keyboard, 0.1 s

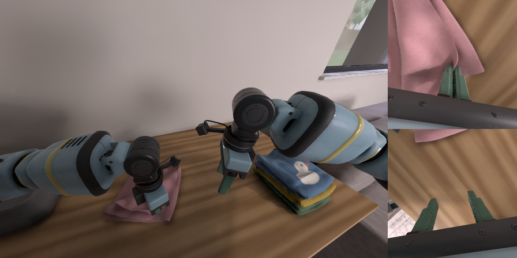R 78 296 239, -16 99 1, 12 1 99, 55. L -112 405 220, 0 100 1, 57 1 -82, 3. Base. Head 0 30. Camera 1181, 0 50 87, 100 0 0

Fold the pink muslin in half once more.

L> x2
